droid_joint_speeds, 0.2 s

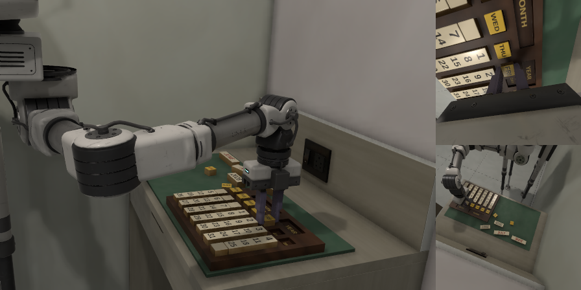R joints 83 91 -83 107 93 -96 -66, 662 -237 42, 0 0 -100, 100 0 0, 24. Torso joints 520. Camera 240 -971 437, 36 89 -28, 93 -36 5

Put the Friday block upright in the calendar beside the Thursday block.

[0.00, 0.01, 0.01, 0.00, 0.00, 0.00, 0.00, 0.64, 0.000]
